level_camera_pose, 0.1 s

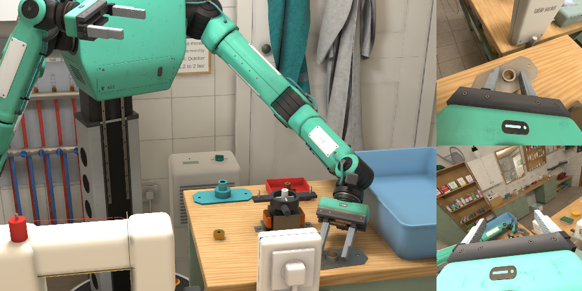R -187 229 1273, 96 7 -26, -27 17 -95, 110. L 253 715 1166, -34 59 -74, -91 0 42, 44. Base. Camera 733, 0 37 93, 100 0 0
R453557568596507474473517405110 L563679541466559426409500542044 B500500500

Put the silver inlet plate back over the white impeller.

L563679541466559426409500542019
